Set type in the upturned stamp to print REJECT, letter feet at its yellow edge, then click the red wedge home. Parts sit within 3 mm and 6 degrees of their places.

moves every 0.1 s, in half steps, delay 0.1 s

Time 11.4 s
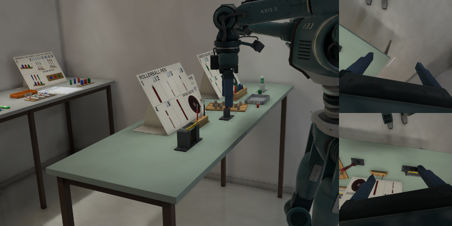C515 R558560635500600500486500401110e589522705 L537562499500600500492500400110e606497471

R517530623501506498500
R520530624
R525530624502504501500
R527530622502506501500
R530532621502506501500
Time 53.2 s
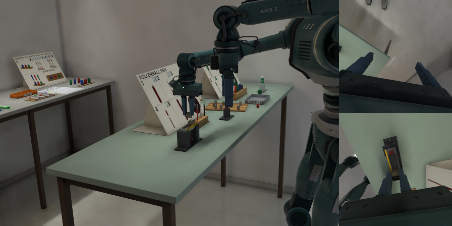C515 R516605617501600500412500548019e570548670 L537562499500600500492500400110e606497471

R500506500
hold
hold
hold
R499502502
R501506502
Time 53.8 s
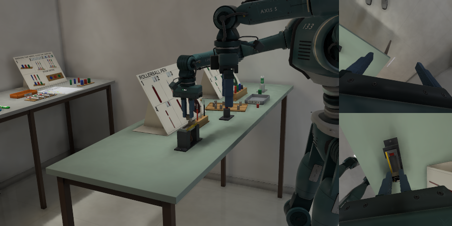C515 R516606617500600500412500548019e570549669 L537562499500600500492500400110e606497471

R501510502
R500512500499500502500
R500510500
R500510500
R500510500
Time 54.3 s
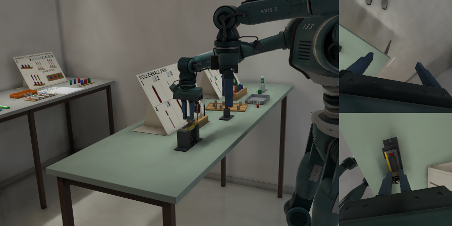C515 R516609617499600500412500548019e570550669 L537562499500600500492500400110e606497471

R500512500
R500512500
R500512500
R501510498
R501510498
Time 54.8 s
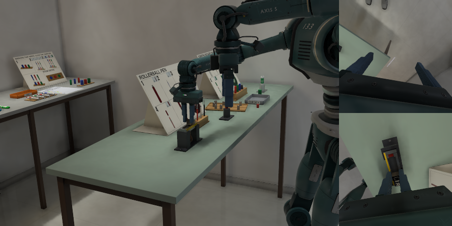C515 R516612617500600500412500548019e570551669 L537562499500600500492500400110e606497471

R500510500
R500510500
R499508502
R501504502
hold
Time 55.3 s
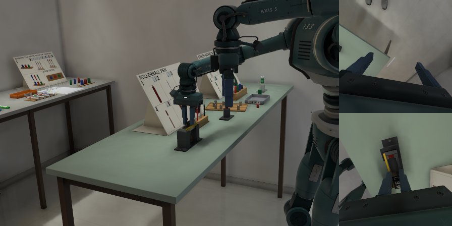C515 R516614617500600500412500548019e571552669 L537562499500600500492500400110e606497471

R501500502
hold
hold
R499500502500502500510
R499500502500502500508
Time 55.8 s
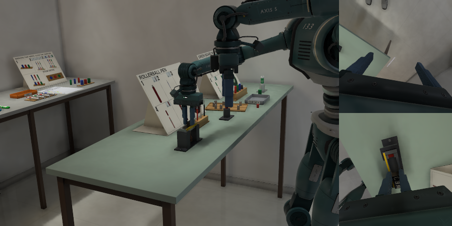C515 R516614617499600500412500548019e571552669 L537562499500600500492500400110e606497471

hold
hold
R501498498
R501490498
R501482502
R504478516
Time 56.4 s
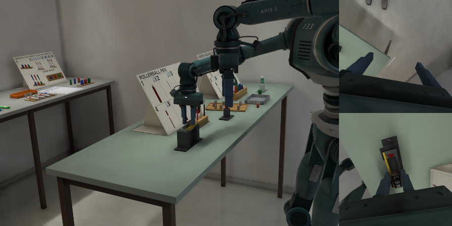C515 R516613617499600500413500549027e571552669 L537562499500600500492500400110e606497471

R508478531500502500500
R514476552500506500500
R521474573501512498500
R525472595501516498500
R529468608500520500500
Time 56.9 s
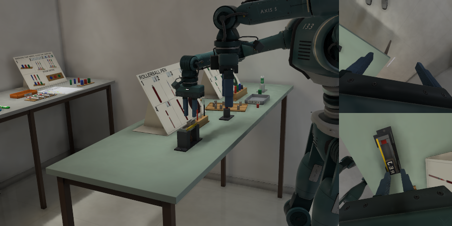C515 R519607628500600500415500552027e574549680 L537562499500600500492500400110e606497471

R533468618500522500500
R537470619500522500500
R539476619501522498500
R543482618501522498500
R545488619500522500500
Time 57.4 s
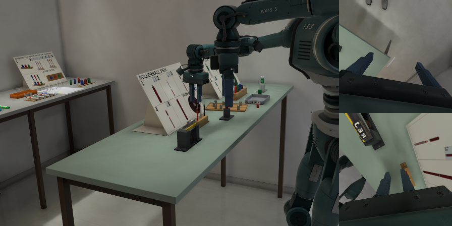C515 R527599658499600500427500568027e588545703 L537562499500600500492500400110e606497471

R547494618500522500500
R551498619501522498500
R552502617501522498500
R554506615500522500500
R555510614500522500500
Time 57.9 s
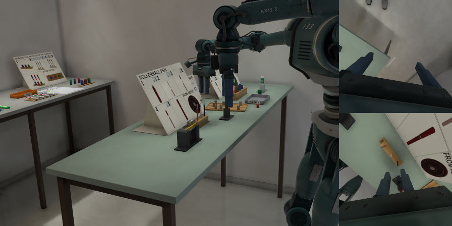C515 R539598686500600500440500580027e609542719 L537562499500600500492500400110e606497471

R557514614500522500500
R557518612501522498500
R560524611501522498500
R560528609500522500500
R561534607500522500500
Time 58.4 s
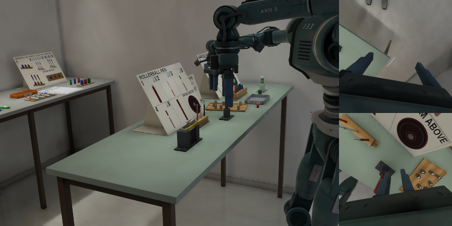C515 R555602719500600499459501591027e629538726 L537562499500600500492500400110e606497471

R562538603502522501500
R563544599502522501500
R564548597500522500500
R561550592500522500500
R558548587500520500500
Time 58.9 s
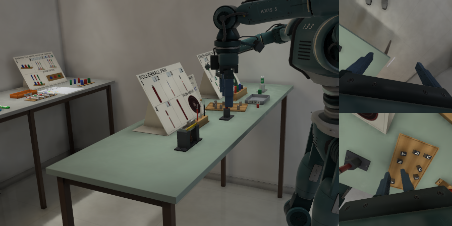C515 R571613747500600500479500598027e640534727 L537562499500600500492500400110e606497471

R550540573500516500500
R540534557500512500500
R524526538
R514520523
R507514510
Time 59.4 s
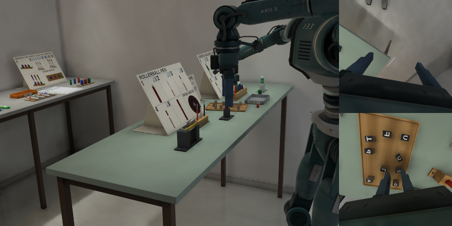C515 R583623764500600499492501600027e640536727 L537562499500600500492500400110e606497471

R503512503
hold
R498502499
hold
hold
R496504499
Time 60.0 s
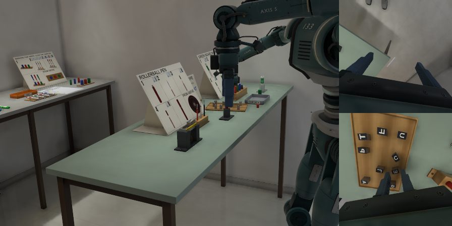C515 R584625766500600500491500600027e639537727 L537562499500600500492500400110e606497471

R494510498
R496512499
R500512500
R502516501502500499500
R501520498
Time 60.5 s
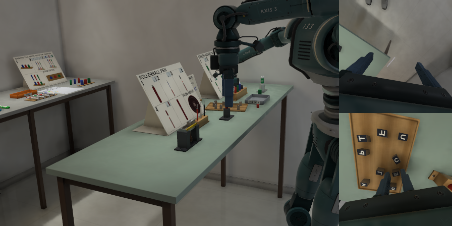C515 R583627766500600500491500600027e638538727 L537562499500600500492500400110e606497471

R500518500500500500500
R500514500
hold
hold
hold
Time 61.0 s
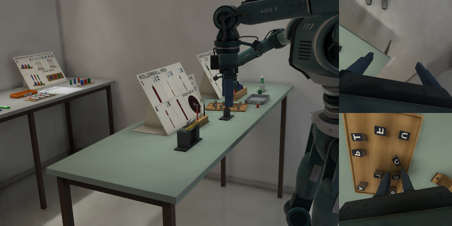C515 R583631765500600500491500600027e637540727 L537562499500600500492500400110e606497471

R500500500500500500473
hold
hold
hold
R500496500
R500486500
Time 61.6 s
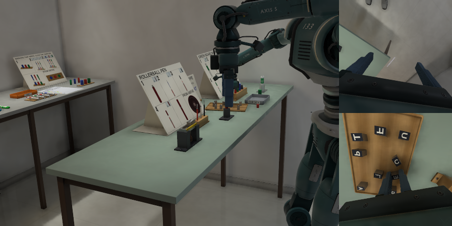C515 R583631765500600500491500600019e637540727 L537562499500600500492500400110e606497471

R499476502
R500466500
R498466499
R500472500
R500484500
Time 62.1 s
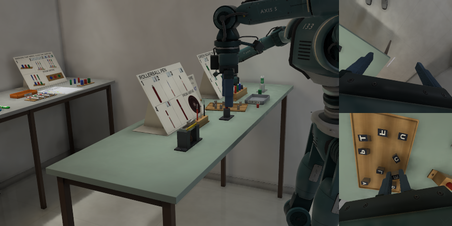C515 R583625766500600500491500600019e639537727 L537562499500600500492500400110e606497471

hold
R500498500
hold
hold
R494496492
R488492484500498500500
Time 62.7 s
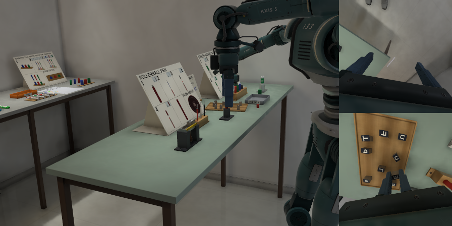C515 R583622765500600500491500600019e640536727 L537562499500600500492500400110e606497471

R478484469500496500500
R468478451500492500500
R455470431500486500500
R443462415500482500500
R438458403500480500500
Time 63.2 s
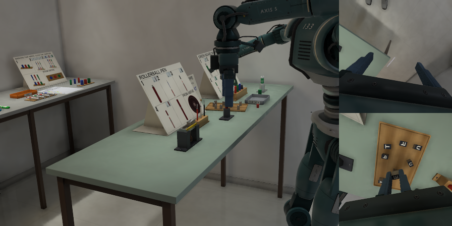C515 R576618755500600500485500599019e641535727 L537562499500600500492500400110e606497471

R436458396500478500500e473504501
R437460393499476498500e463504498
R435462392498476499500
R438466391500478500500
R441468387500478500500
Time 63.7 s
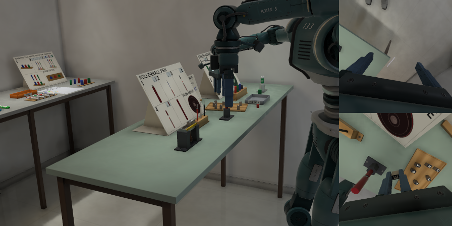C515 R558606725500600500464500593019e633536727 L537562499500600500492500400110e606497471

R443470386500478500500
R444472384500478500500
R449478381500478500500
R452482378498476499500
R454486379498476499500e417510462
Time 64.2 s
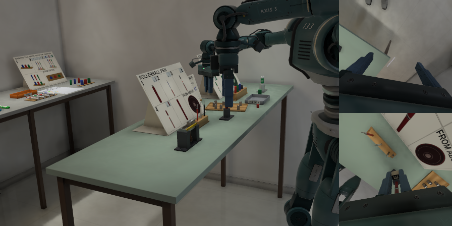C515 R545600697500600501447499585019e616541722 L537562499500600500492500400110e606497471

R454490379500478500500
R454494377500478500500
R454498377498478499500
R454504379498478501500
R454508379499478502500
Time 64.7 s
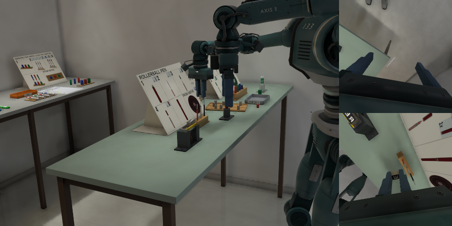C515 R533597665501600500431500572019e594544709 L537562499500600500492500400110e606497471

R454512377500476500500
R454516379500478500500
R455522383499478502500
R457524390499480502500
R464520407499484502500
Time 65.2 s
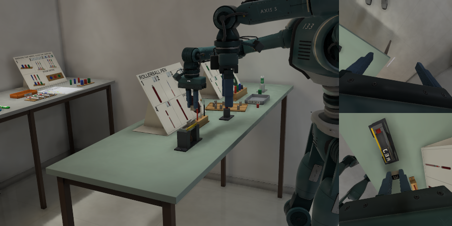C515 R520601630501600500416500555019e575547685 L537562499500600500492500400110e606497471

R471516425500488500500
R481516451500492500500
R488516469
R495514488
R499512498
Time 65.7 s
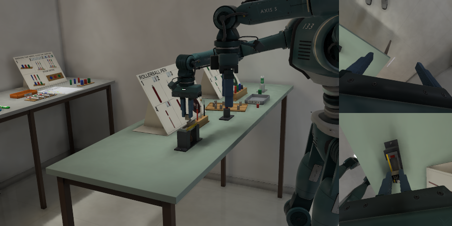C515 R515605615500600501412500548019e569548667 L537562499500600500492500400110e606497471

hold
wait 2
R500500500
R500504500
R500510500498500501500
R502512501
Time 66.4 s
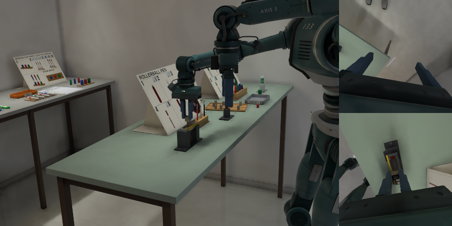C515 R515607615500600501412500548019e569549666 L537562499500600500492500400110e606497471

R500510500
R500510500
R500512500
R500512500
R500512500
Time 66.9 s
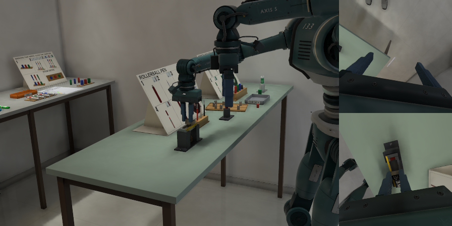C515 R515610615500600500412500548019e570550667 L537562499500600500492500400110e606497471

R500512500
R501512498
R501510498
R500510500
R501506502
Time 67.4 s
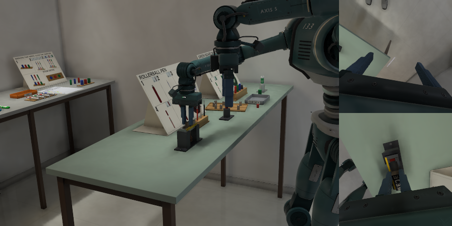C515 R515613615500600500412500548019e570552666 L537562499500600500492500400110e606497471

R501502502
R501500502
hold
hold
R499500502500500500510
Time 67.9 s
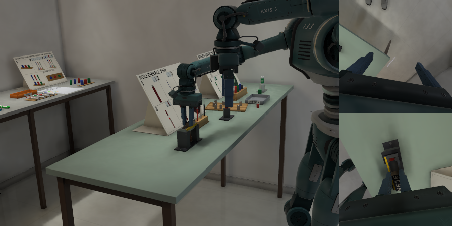C515 R515614615500600500412500548019e570552666 L537562499500600500492500400110e606497471

R499500502500500500508
R500500500
hold
R500498500
R500490500
R501482502
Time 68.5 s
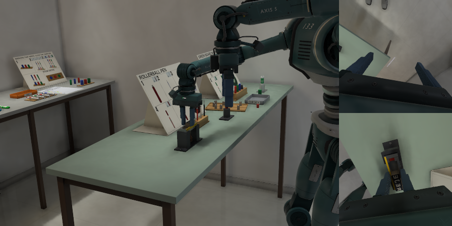C515 R515614615500600500412500548027e570552667 L537562499500600500492500400110e606497471

R507478512
R515476529501506498500
R526476549500516500500
R535476568500526500500
R544472587500536500500
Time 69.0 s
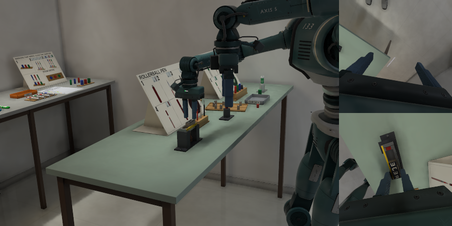C515 R519608623499600500416500555027e572550674 L537562499500600500492500400110e606497471

R550468600501544498500
R555468607501548498500
R555472612501550498500
R554478615501550498500
R552484617501550498500
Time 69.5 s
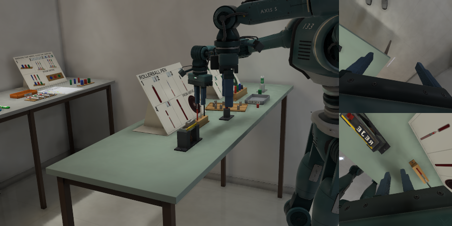C515 R532600650500600500445500584027e585547699 L537562499500600500492500400110e606497471

R550490616500550500500
R547494618500550500500
R545500619501550498500
R545506619501548498500
R542510620501548498500
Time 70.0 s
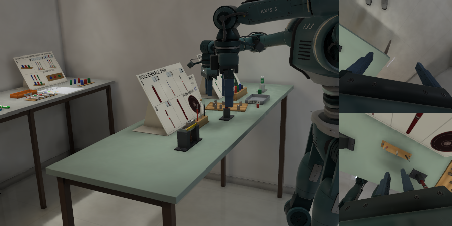C515 R543598678500600500484500599027e607544718 L537562499500600500492500400110e606497471

R542512620500550500500
R541516620500550500500
R541520620500548500500
R541524618501548498500
R539528617502550499500
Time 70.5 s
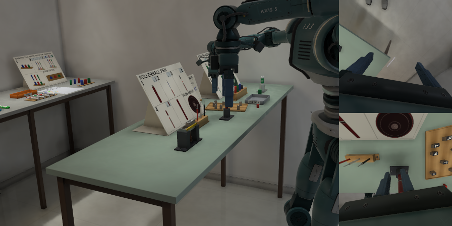C515 R555602713500600499533501595027e627539726 L537562499500600500492500400110e606497471

R540532615502550501500
R540536615500548500500
R540540615500548500500
R539546611500550500500
R538546607500548500500
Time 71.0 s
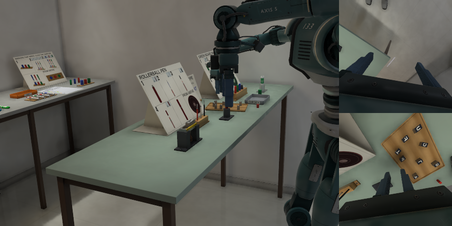C515 R565611741500600499567500574027e636537727 L537562499500600500492500400110e606497471

R534544599500544500500
R528536583502534501500
R522530567502526501500
R516524546502514501500e480510496
R509520526
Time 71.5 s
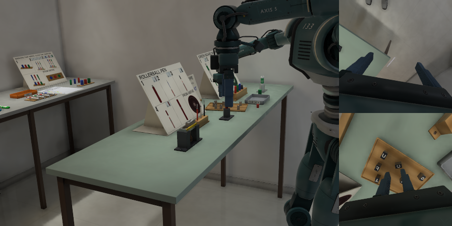C515 R574622766500600500590500544027e632541726 L537562499500600500492500400110e606497471

R503514511
R501512502
R500506500500500500500
R500502500
hold
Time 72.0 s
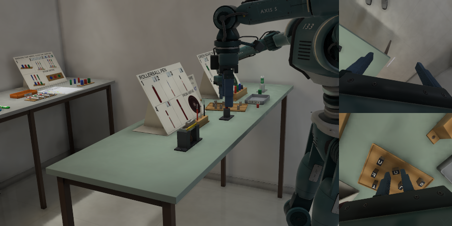C515 R574625768500600500590500543027e630543726 L537562499500600500492500400110e606497471

hold
R500508500501502498500
R501518498501504498500
R501526498
R500526500
R500520500
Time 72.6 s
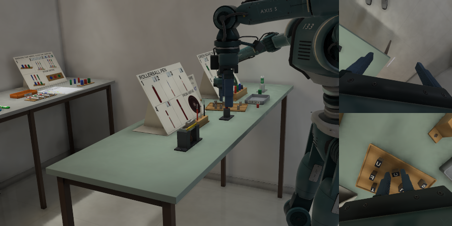C515 R574629768501600500591499542027e628544725 L537562499500600500492500400110e606497471

R500514500
hold
hold
hold
R500500500500500500473
hold
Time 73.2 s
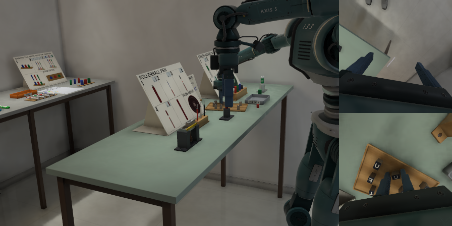C515 R574631768501600500591499542027e627546724 L537562499500600500492500400110e606497471

hold
hold
R500496500
R500486500
R500476500
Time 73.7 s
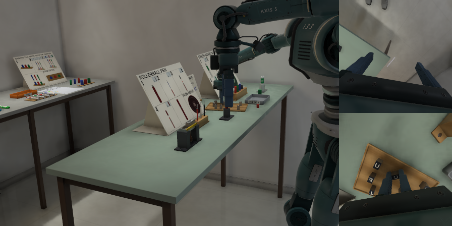C515 R574631768501600500591499542019e627546724 L537562499500600500492500400110e606497471

R500466500
R500466500
R500472500
R500484500
hold
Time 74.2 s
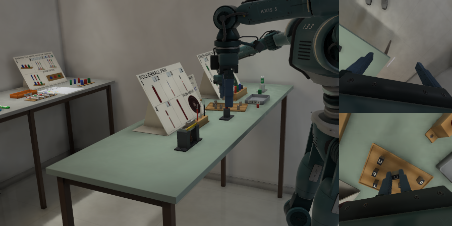C515 R574624768501600500591499542019e630542726 L537562499500600500492500400110e606497471

R500498500
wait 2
R496496493
R491492481500496500500
R484482462500490500500
R478474446500482500500
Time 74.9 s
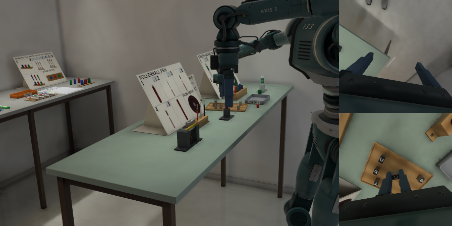C515 R573622766501600500590499543019e631541726 L537562499500600500492500400110e606497471

R469464427500470500500
R460458407500458500500
R455454396500452500500
R453456389498450499500
R452458384498450499500
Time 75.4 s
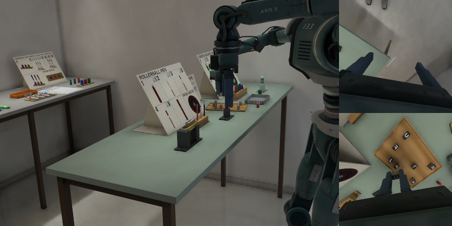C515 R565612746500600501574499568019e635537727 L537562499500600500492500400110e606497471

R453460382498450499500
R453462382499448502500
R453466380499448502500e453508491
R453472380500450500500e437506486
R452476378500450500500e431512480
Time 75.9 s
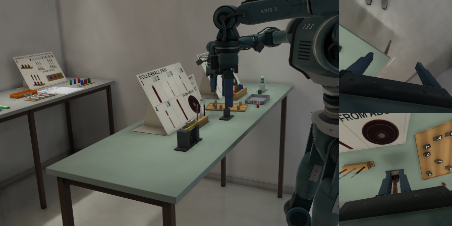C515 R553602715500600500535500594019e627539725 L537562499500600500492500400110e606497471

R452482378498450499500e428516475
R454488377498450499500
R454492377500450500500
R455494375500450500500
R454498377500450500500
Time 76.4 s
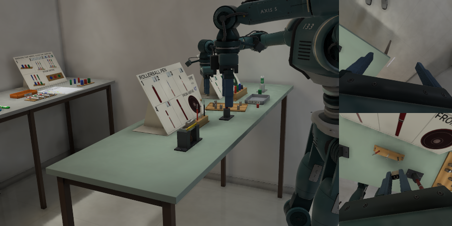C515 R542598686500600500495500600019e607543718 L537562499500600500492500400110e606497471

R454502377500448500500
R452504376498448501500
R452508376498450501500
R452514378499450502500
R449516379499450502500
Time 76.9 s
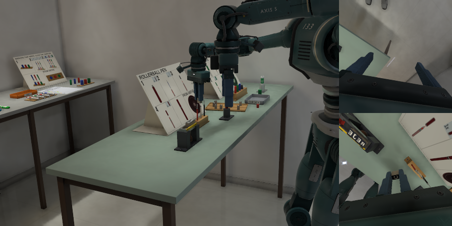C515 R528598649500600500446500584019e585546699 L537562499500600500492500400110e606497471

R451518382500452500500
R453518389500454500500
R461516405499462502500
R468514424499472502500
R479514450499484502500
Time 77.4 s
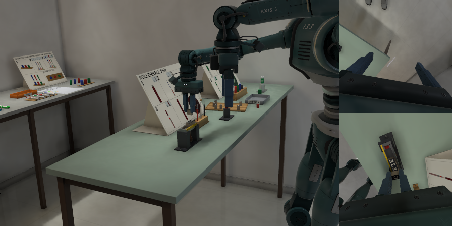C515 R517603620501600500416500554019e570547672 L537562499500600500492500400110e606497471

R488514469
R493514488
R497512497500500500500
R500508500
hold
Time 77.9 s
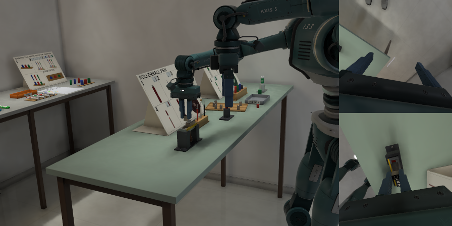C515 R513606612500600500412500548019e568548663 L537562499500600500492500400110e606497471

hold
hold
R500502500
R500506500
R499510502
R499510502
